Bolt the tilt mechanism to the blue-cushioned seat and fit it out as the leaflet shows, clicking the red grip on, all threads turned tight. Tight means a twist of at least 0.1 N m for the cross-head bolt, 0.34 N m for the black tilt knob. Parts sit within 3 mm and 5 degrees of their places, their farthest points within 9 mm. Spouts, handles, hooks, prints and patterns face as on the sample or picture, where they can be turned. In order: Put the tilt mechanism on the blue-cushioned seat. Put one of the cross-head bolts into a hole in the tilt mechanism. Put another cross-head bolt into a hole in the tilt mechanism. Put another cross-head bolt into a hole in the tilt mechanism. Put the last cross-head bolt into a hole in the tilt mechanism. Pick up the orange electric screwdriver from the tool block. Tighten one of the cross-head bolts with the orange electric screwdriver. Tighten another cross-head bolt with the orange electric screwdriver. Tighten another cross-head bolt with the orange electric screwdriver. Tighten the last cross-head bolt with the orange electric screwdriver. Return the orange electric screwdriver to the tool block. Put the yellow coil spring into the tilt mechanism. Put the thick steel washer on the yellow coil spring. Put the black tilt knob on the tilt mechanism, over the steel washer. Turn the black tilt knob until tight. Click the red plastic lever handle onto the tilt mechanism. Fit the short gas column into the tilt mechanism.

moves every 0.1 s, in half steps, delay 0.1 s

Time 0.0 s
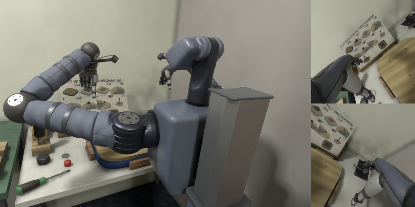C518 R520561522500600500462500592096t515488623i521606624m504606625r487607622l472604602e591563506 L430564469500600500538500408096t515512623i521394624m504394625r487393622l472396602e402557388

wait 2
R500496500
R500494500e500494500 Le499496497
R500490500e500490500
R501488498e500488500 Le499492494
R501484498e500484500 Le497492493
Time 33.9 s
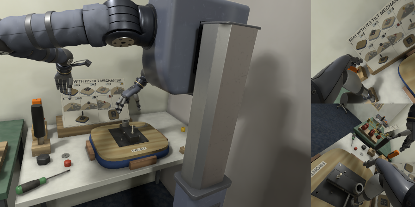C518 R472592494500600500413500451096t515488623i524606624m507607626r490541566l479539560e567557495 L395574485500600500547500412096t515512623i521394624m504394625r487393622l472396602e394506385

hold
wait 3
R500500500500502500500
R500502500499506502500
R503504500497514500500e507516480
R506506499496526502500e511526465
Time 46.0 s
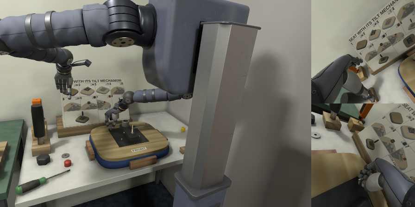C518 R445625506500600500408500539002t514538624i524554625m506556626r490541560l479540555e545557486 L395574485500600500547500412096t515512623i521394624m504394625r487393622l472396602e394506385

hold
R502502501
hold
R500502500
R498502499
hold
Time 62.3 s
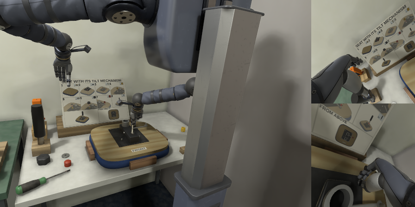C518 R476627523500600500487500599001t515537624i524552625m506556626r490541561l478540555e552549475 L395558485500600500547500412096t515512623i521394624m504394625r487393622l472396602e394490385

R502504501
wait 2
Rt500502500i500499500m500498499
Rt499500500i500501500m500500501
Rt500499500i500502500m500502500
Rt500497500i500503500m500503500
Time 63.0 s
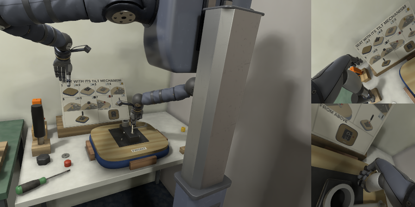C518 R476627523500600500487500599003t515536625i524552626m506555626r490541561l478540555e552549475 L395558485500600500547500412096t515512623i521394624m504394625r487393622l472396602e394490385

Rt500496500i500504500m500505500
Rt500493500i500509500m500507500r500500501l500500501
Rt499493500r500500502l500499502
Rt499493500m500505500l501499503
Rr500500502
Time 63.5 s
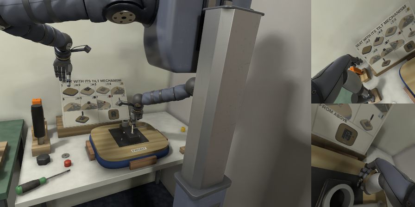C518 R476627523500600500487500599016t515531624i524562625m506562626r490541562l478540557e552549475 L395558485500600500547500412096t515512623i521394624m504394625r487393622l472396602e394490385

Rt499496500r500500502
R500496500m500501500l500500502
R500486500t500501500m500500499r500499502
R507468498500502500500t501506499i500498499m500498499r500499501l500500501e522504508
R518448494500506500500m500497499r500500498l500500498e538506508
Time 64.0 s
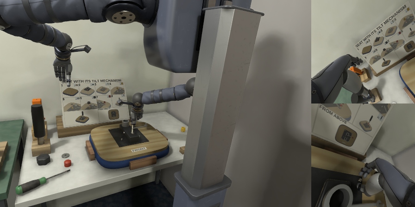C518 R477625523500600500487500599021t515527624i524563625m506564625r490541565l479539560e552549475 L395558485500600500547500412096t515512623i521394624m504394625r487393622l472396602e394490385

R535442490500510500500t500501500i500499500m500500501r500500501l501500500
R557446482500518500500t500501500i500499500m500499500r500500499l501500499
R577462476500524500500t500501500r500500498l500500498
R591482472500528500500t500500501i500501500r500500501l500500501
R598498470498532499500m500501501
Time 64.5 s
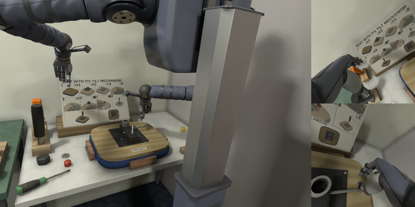C518 R491612519500600500503500600014t515532624i524560625m506562625r490540564l479539558e567553473 L395558485500600500547500412096t515512623i521394624m504394625r487393622l472396602e394490385

R599504468498534499500m500501501r500500502
R599506468500534500500r500500501e568506465
R601508469500532500500
R601506469498532499500
R599506468500532497500
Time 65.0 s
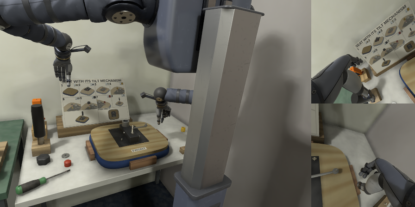C518 R522613509499600500536501593016t515531625i524562625m506563626r490540566l479539560e590555461 L395558485500600500547500412096t515512623i521394624m504394625r487393622l472396602e394490385

R599506468501532498500
R599506468500532500500e562488463 L500500500
R599506468500532500500e562484466
R599506468498532499500
R598508470498530499500
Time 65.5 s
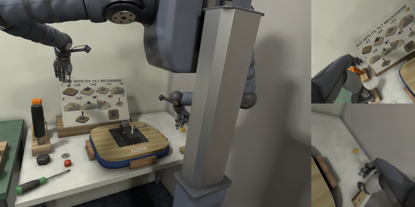C518 R546615501499600500560500580016t515531625i524562625m506563626r490540566l479539560e604553452 L395558485500600500547500412096t515512623i521394624m504394625r487393622l472396602e394490385

R594510471501530498500
R581516474501528498500
R563528480498522499500
R543540486498514499500e513492490
R521546494
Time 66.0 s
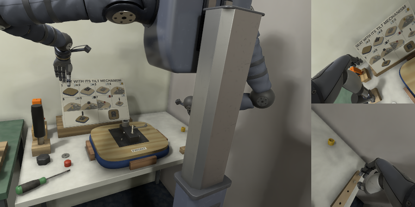C518 R568620494500600500578500562016t515531625i524562625m506563626r490540566l479539560e616547442 L395558485500600500547500412096t515512623i521394624m504394625r487393622l472396602e394490385

R507540498500502500500
R501526498
R500514500
hold
hold
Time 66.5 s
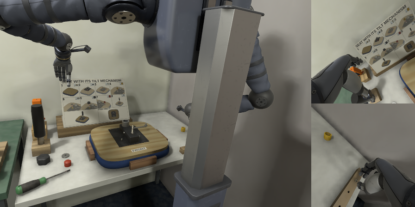C518 R570628494500600500579500561016t515531625i524562625m506563626r490540566l479539560e615548441 L395558485500600500547500412096t515512623i521394624m504394625r487393622l472396602e394490385

hold
R496508502
R493518502
R492524501
R494526501
R497524500
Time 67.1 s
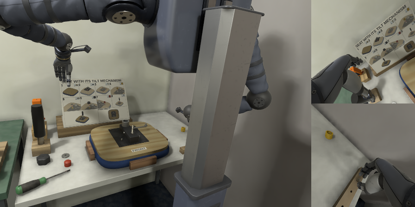C518 R569631494500600500579500561016t515531625i524562625m506563626r490540566l479539560e612549442 L395558485500600500547500412096t515512623i521394624m504394625r487393622l472396602e394490385

R500518500
R500510500
hold
hold
Rt500505500i500497501m500495500
